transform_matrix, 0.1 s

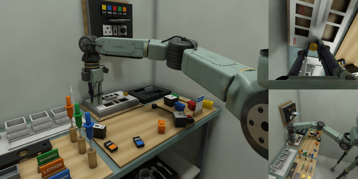R 850 113 59, 0 0 -100, -95 -32 -1, 27. Base. Camera 174 327 343, 80 -50 -32, -54 -84 -1
matrix: 0.320 -0.947 0.004 0.850 -0.947 -0.320 0.004 0.113 -0.003 -0.005 -1.000 0.059; gripper: 0.027
base: 0.000 0.000 0.000

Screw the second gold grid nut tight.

matrix: 0.311 -0.950 0.004 0.850 -0.950 -0.311 0.005 0.113 -0.004 -0.005 -1.000 0.059; gripper: 0.040
